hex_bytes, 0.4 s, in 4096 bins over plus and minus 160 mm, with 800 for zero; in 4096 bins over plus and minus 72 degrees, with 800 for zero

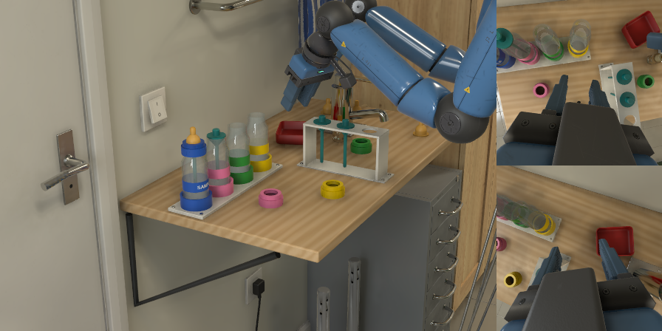R 123 556 1915, -57 82 2, 3 0 100, 65. L 90 535 1711, -32 86 39, 78 0 63, 38. Base. Camera 731, -1 37 93, 100 2 0

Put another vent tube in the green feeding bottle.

8008008008008008004E068BC5D72A7A67FA8B197F800800800
